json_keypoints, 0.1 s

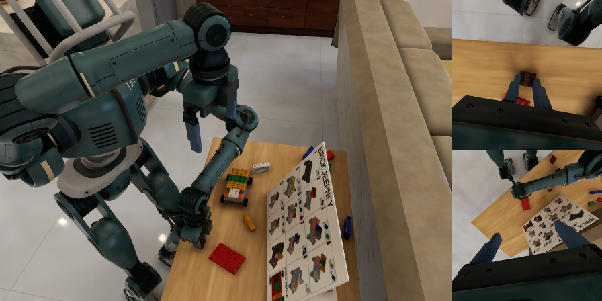R 416 15 505, 0 0 -100, 0 100 0, 110. L 339 -4 19, 1 0 -100, -23 97 0, 26. Base. Camera 723 -373 929, -42 58 -70, 83 56 -3
{"right": {"points": [416.4, 14.8, 625.3, 416.4, -50.2, 505.3, 416.4, 79.8, 505.3]}, "left": {"points": [338.2, -4.3, 139.1, 333.5, 17.9, 19.1, 344.2, -26.6, 19.2]}, "base": [0.0, 0.0, 0.000]}

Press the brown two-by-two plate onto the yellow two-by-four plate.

{"left": {"points": [338.1, -4.1, 139.1, 336.5, 5.4, 19.0, 341.2, -14.0, 19.1]}, "base": [0.1, 0.0, 0.000]}
